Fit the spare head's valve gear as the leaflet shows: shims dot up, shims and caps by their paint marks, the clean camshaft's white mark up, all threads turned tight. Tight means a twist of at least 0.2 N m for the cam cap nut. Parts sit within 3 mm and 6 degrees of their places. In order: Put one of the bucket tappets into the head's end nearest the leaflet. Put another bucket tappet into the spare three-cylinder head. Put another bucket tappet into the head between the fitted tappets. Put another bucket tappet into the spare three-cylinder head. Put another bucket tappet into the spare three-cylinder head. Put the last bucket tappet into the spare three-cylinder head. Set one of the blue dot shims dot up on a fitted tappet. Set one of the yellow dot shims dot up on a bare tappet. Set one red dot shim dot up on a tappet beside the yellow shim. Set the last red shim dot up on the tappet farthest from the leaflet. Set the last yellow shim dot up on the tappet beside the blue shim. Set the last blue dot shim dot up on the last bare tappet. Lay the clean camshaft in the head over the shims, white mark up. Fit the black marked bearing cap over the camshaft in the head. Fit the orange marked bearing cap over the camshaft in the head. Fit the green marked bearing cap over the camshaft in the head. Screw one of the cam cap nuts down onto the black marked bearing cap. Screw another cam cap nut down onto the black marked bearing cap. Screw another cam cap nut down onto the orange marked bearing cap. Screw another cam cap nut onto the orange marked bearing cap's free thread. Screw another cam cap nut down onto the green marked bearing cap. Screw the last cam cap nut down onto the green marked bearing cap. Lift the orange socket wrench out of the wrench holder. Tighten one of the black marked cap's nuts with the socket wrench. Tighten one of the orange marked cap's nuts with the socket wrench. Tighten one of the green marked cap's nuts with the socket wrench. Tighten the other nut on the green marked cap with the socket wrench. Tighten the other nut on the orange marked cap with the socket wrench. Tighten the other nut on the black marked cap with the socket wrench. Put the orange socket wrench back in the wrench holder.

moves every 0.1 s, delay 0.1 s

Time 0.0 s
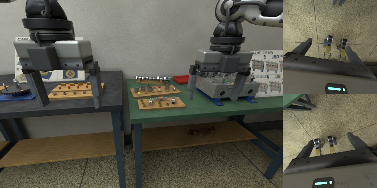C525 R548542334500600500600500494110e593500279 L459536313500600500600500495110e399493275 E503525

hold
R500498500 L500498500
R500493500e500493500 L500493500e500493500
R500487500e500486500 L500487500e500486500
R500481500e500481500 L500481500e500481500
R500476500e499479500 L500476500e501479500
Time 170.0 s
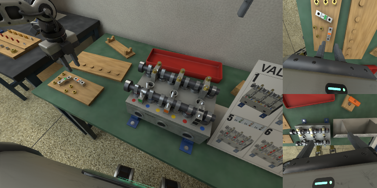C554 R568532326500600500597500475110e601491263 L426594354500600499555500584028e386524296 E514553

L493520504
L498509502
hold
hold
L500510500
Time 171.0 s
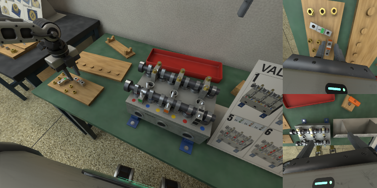C554 R567532326500600500597500475110e600491263 L420610356500600500556500583028e387528298 E514553

L500506500e502501503
L500502500e501500501
Le500500500
L500500500500500500472
hold
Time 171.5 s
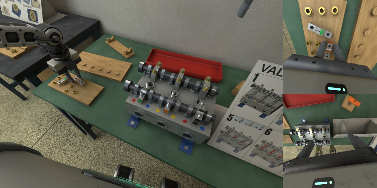C554 R568532326500600500597500475110e601491263 L420613356500600500556500583028e388528299 E514553

hold
hold
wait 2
L501487500500498500500
L503473499500496500500
L507463496500490500500
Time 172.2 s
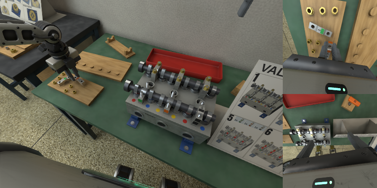C554 R568532326500600500597500475110e601491263 L421609356501600500554499584015e388527298 E514553

L513459492500485500500
L522460488500483500500
L528465484499482500500
L533471481499481500500
L536476479499481500500
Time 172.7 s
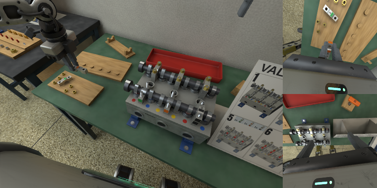C554 R567532326500600500597500475110e600491263 L431589350500600500528500596015e385523295 E514553

L538481478500482500500
L540483478500482500500e510488510
L541485477499482499500e514486513
L541486477499481499500e516486514
L541487477500481500500
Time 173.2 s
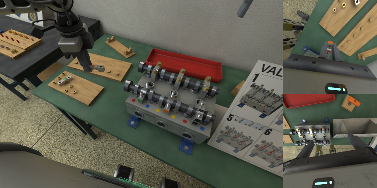C554 R567532326500600500597500475110e600491263 L452580338500600500495500600015e390517300 E514553

L540486478500481500500
L540486477500482499500
L541486477500482499500
L541486477500481500500e530480515
L540486477500481500500
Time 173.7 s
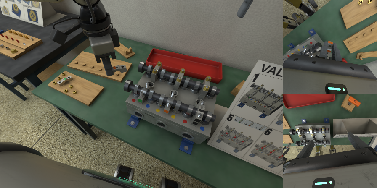C554 R568532326500600500597500475110e601491263 L474572326500600500462500592015e402510308 E514553

L540486477500481499500
L541486477499481499500
L541487478499482500500
L541488478500482500500e542479504
L541490477500481499500
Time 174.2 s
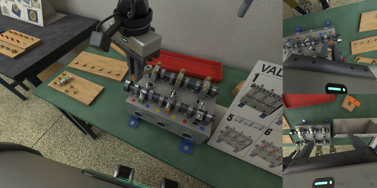C554 R567532326500600500597500475110e601491263 L496565313499600500433500574015e423500315 E514553

L541493476500481499500
L539501478500483499500
L534510481500484500500
L522517488500488500500
L511519494500492500500
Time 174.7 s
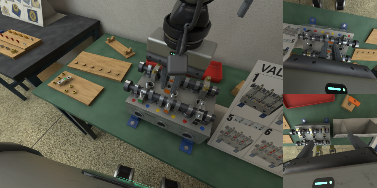C554 R567532326500600500597500475110e600491263 L516565302499600500413499549015e446493315 E514553

L503512498500496499500
hold
hold
hold
L500508501
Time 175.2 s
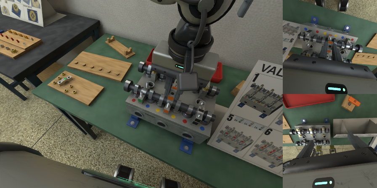C554 R567532326500600500597500475110e601491263 L518569301500600500410500544015e450494315 E514553

L499515501500499500500
L499515500
L500509500
L500506500
L500504500
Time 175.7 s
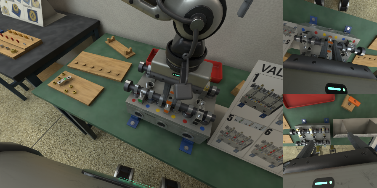C554 R568532326500600500597500475110e601491263 L517575301500600500410500543015e451496316 E514553

L500503500
hold
hold
hold
L500506500
L500512501
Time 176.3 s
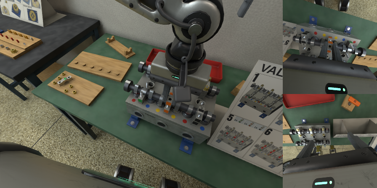C554 R568532326500600500597500475110e601491263 L517576301500600500410500544015e451497317 E514553

L500514500
L500512500
L500508500
hold
hold
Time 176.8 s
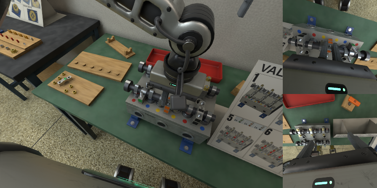C554 R568532326500600500597500475110e601491263 L517582301500600500410500543015e452500318 E514553

L500500500500500500510
L500500500500500500506
hold
hold
L500498500
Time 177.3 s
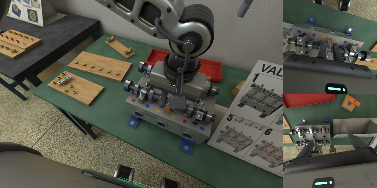C554 R568532326500600500597500475110e601491263 L517582301500600500410500543021e452500318 E514553

L500486501500499500500
L498472502500498500500
L490466505500494500500
L481466509500490500500e473481491
L469476515500488500500
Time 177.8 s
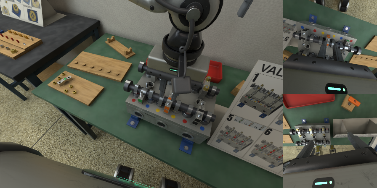C554 R567532326500600500597500475110e600491263 L514571303500600500407500538021e448495316 E514553

L460488519500487501500
L454499522499486501500
L452507524500486500500
L451513524500485500500
L452516523500485501540
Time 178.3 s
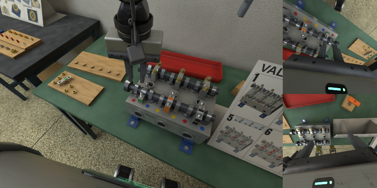C554 R568532326500600500597500475110e601491263 L492568314500600500401500513021e424494312 E514553

L452517523500486501540e460515487
L452517523500486500540e459515483
L452516523500486500519
L453516523500485501500e464525483
L453517524500485501500e466528482
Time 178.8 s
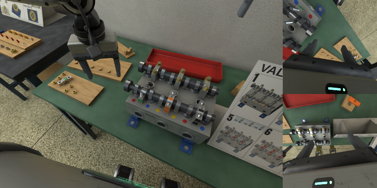C554 R568532326500600500597500475110e601491263 L466577326500600500401500486078e401503305 E514553

L452517524501486501500e471525481
L452516524501486501500e475525481
L453516523500485500500
L452517523500485500500
L452517523500486501500
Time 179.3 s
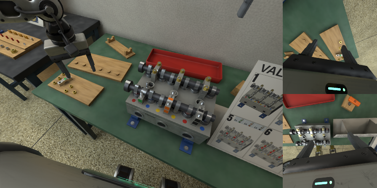C554 R568533326500600500597500475110e601491263 L440586339500600500409500459078e386518295 E514553

L453518523500486501500
L454519523501486500500
L455521523501485500500
L458523521500486500500
L469523515500490500500
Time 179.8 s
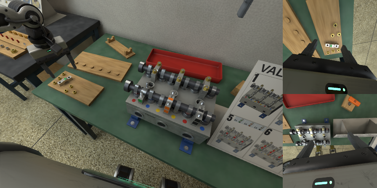C554 R568533326500600500597500475110e601491263 L415597351500600500423500436078e382524290 E514553

L481520509501493501500
L492511504
hold
L501500501500500500500
hold
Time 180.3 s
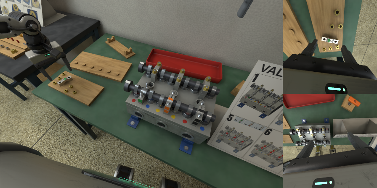C554 R568533326500600500597500475110e601491263 L407603355500600500429500430078e382525291 E514553

hold
L500510499
L500519499
L500520499
L500515500
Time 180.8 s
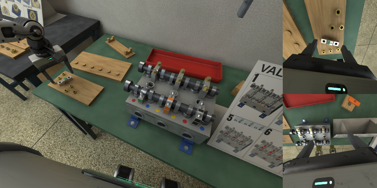C554 R567533326500600500597500475110e601491263 L408608355500600500429500430078e383526292 E514553

L500512500e500508502
L500511500
L500507500
hold
hold
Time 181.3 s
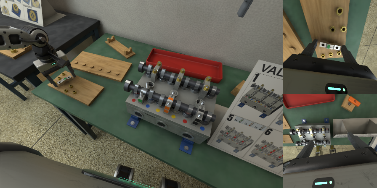C554 R568532326500600500597500475110e601491263 L408614355500600500429500430078e384529293 E514553

L500500500500500500460
L500500500500500500460
L500500500500500500460
L500500500500500500490
L500500500500500500490
L500500500500500500490
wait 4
L501486500500503500500
L505473498500509500500
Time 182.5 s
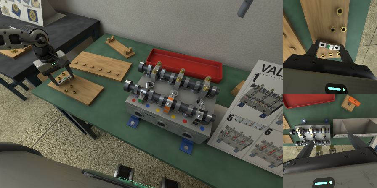C554 R567532326500600500597500475110e601491263 L408614355500600500429500430063e384529294 E514553

L516464493500521500500
L527462488500533500500
L536466485500538500500
L541472483500539500500
L545477482499539500500
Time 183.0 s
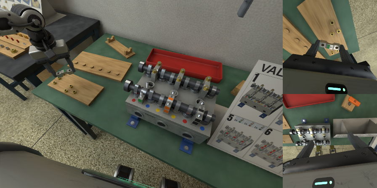C554 R568532326500600500597500475110e601491263 L418596350500600500406500467063e381526290 E514553

L546480481499539500500e509490512
L547482481499539499500e511488514
L547483480500539499500e514488516
L548483480500539500500
L548482480500539500500
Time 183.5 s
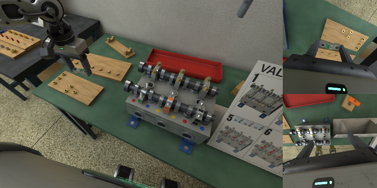C554 R567533326500600500597500475110e601491263 L443585340500600500408500539063e386521296 E514553

L547482480499539500500
L547482481499538500500
L547483481500538499500
L547483480500539499500e533484520
L547483480500539500500
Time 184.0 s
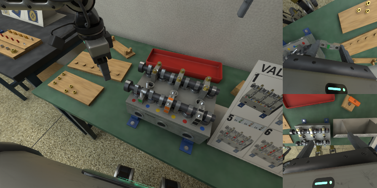C554 R567532326500600500597500475110e601491263 L469576329500600500458500591063e400514308 E514553

L547483481500539500500
L548487481499538500500
L545491481499536500500
L535500485500528499500
L523507491500518499500
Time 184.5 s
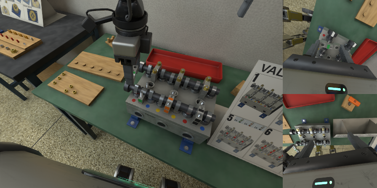C554 R567532326500600500597500475110e600491263 L494568318499600500528500596063e422508318 E514553

L510507496500509499500
L503502499
hold
hold
L500508500500499501500e502498500
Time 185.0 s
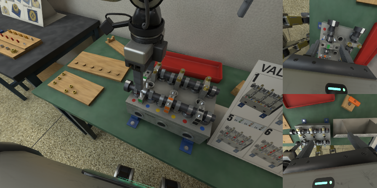C554 R567532326500600500597500475110e601491263 L500570316500600500545500589063e428509320 E514553

L500515500501499501500e504501501
L500514500e503505502
L500509500
L500506500
L500504500
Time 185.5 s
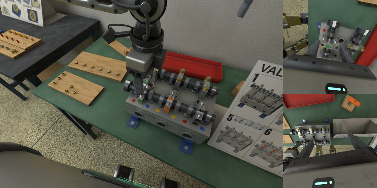C554 R567532326500600500597500475110e601491263 L500576316499600501544500590063e429510320 E514553

L500502500
hold
hold
L500506500
L500512500
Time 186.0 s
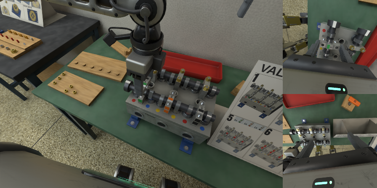C554 R568533326500600500597500475110e601491263 L500577316499600501544499590063e429511321 E514553

L500515500
L500513500
L500508499
hold
hold
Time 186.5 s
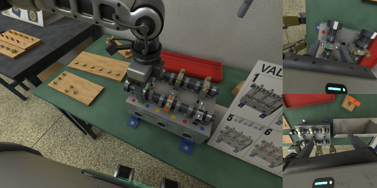C554 R568532326500600500597500475110e601491263 L500583316499600501544499590063e430514321 E514553

hold
L500500500500500501511
hold
hold
hold
L499492501
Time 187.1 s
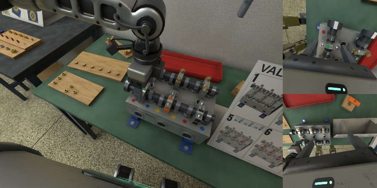C554 R568532326500600500597500475110e601491263 L500583316498600501544500590074e430514322 E514553

L499479501500499500500
L491474503500495499500
L478478506500490500500
L464490510500487500500
L455505513500484500500e455503484
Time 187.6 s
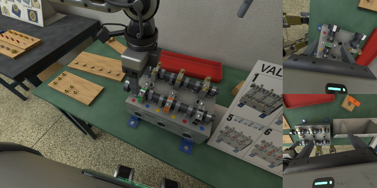C554 R567533326500600500597500475110e600491263 L496574317499600501537500593074e424510319 E514553

L451517514500482500500
L450522515500482500500
L450524514499482500460
L451524514500483500460
L452523514500483500460
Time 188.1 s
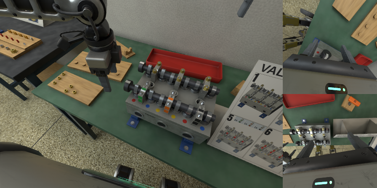C554 R568532326500600500597500475110e601491263 L470581325499600500505500600067e400516309 E514553

L451524514500482500489
L451524515500482500500
L451524514500482500500
L451523514500482500500e482508475
L451523514500483501500
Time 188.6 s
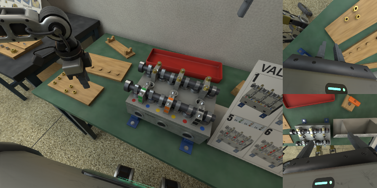C554 R568532326500600500597500475110e601491263 L444594332500600500472500596025e384525294 E514553

L458520513501485501500
L467516510500489500500
L479510506500494500500
hold
hold
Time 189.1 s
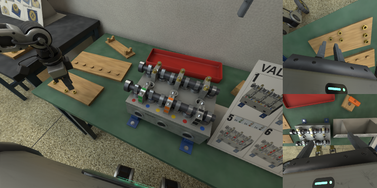C554 R568532326500600500597500475110e601491263 L424604338500600499451501587025e379528285 E514553

hold
hold
L500509501500499500500
L500518501500498500500
L500520500
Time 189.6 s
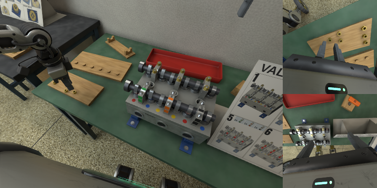C554 R568532326500600500597500475110e601491263 L423605338500600500450500587025e379529286 E514553

L500516500
L500513499
L500511500
L500506500
L500502500
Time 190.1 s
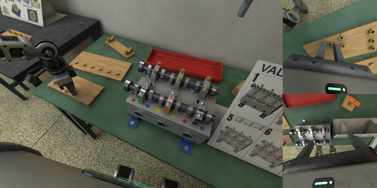C554 R567532326500600500597500475110e601491263 L423614338500600500449500586025e380530288 E514553

hold
L500500500500499500475
hold
hold
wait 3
L501486499501498500500
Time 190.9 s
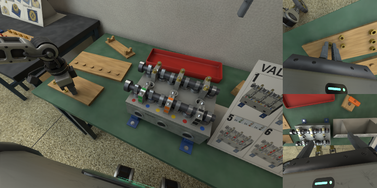C554 R568532326500600500597500475110e601491263 L423615338500600500448500586012e380530288 E514553

L504472496501495500500
L514463490500490500500
L524462482499485500500
L533467476499483500500
L538474473500482500500e506490508
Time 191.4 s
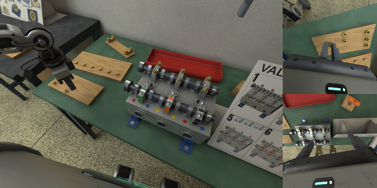C554 R568532326500600500597500475110e601491263 L429600334500600500437500577012e379528285 E514553

L542478474500482500500
L545480477499482500500
L548482479499482499500
L549481482500482499500
L549481485500482499500
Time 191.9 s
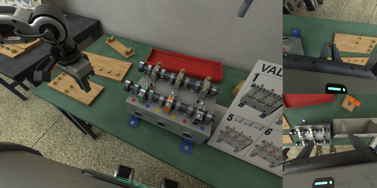C554 R568532326500600500597500475110e601491263 L452588321499600500415499553012e385523295 E514553

L549481487499482500500e539480534
L550480488499481500500e544479532
L550480488500481499500e547480527
L550481489500482499500e548481522
L550480490500482499500e550482518
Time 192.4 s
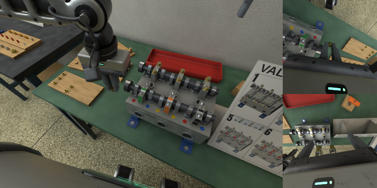C554 R567533326500600500597500475110e601491263 L478578313499600500402499521012e407513312 E514553

L551481490500482500500e552482514
L551481491500482500500e552482509
L551482491500482499500e552483504
L551484491500482499500
L552486491500482499500
